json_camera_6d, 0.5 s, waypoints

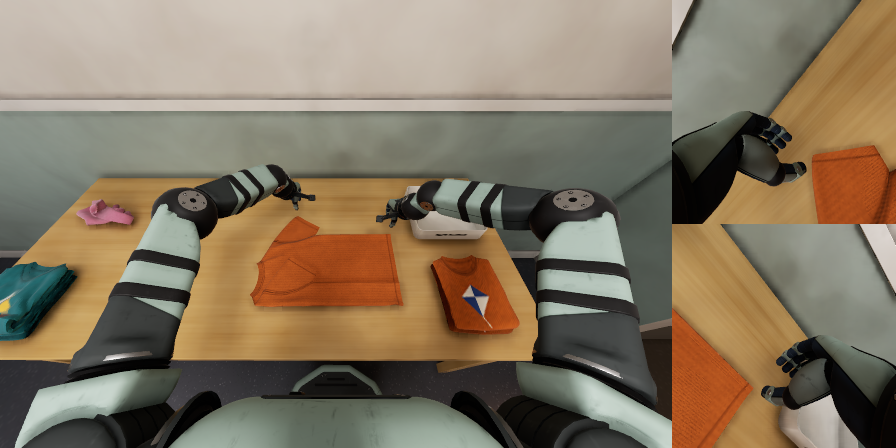R 188 -15 771, -1 61 79, -1 -79 61, 32, tips 13 17 105, 18 62 105, 3 62 105, -11 62 102. L -142 -77 821, 0 61 79, 0 79 -61, 32, tips 13 -17 104, 18 -62 105, 3 -62 105, -11 -62 102. Base. Head 0 52. Camera 725, 0 -61 -79
{"right": {"position": [0.188, -0.015, 0.771], "rotation": [-1.000, 0.005, -0.017, -0.014, -0.795, 0.607], "gripper": 0.032, "thumb": [0.013, 0.017, 0.105], "index": [0.018, 0.062, 0.105], "middle": [0.003, 0.062, 0.105], "ring": [-0.011, 0.062, 0.102]}, "left": {"position": [-0.142, -0.077, 0.821], "rotation": [1.000, -0.003, 0.001, 0.003, 0.790, -0.613], "gripper": 0.032, "thumb": [0.013, -0.017, 0.104], "index": [0.018, -0.062, 0.105], "middle": [0.003, -0.062, 0.105], "ring": [-0.011, -0.062, 0.102]}, "base": [0.000, 0.000, 0.000], "head": [0.000, 0.908]}

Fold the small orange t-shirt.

{"right": {"position": [0.188, 0.046, 0.849], "rotation": [-1.000, 0.005, -0.017, -0.014, -0.795, 0.607], "gripper": 0.032, "thumb": [0.013, 0.016, 0.104], "index": [0.018, 0.062, 0.105], "middle": [0.003, 0.061, 0.106], "ring": [-0.010, 0.062, 0.103]}, "left": {"position": [-0.143, -0.015, 0.899], "rotation": [1.000, -0.002, 0.001, 0.002, 0.790, -0.613], "gripper": 0.033, "thumb": [0.013, -0.016, 0.104], "index": [0.018, -0.063, 0.105], "middle": [0.003, -0.062, 0.105], "ring": [-0.011, -0.062, 0.102]}, "base": [0.000, 0.000, 0.000], "head": [0.000, 0.908]}
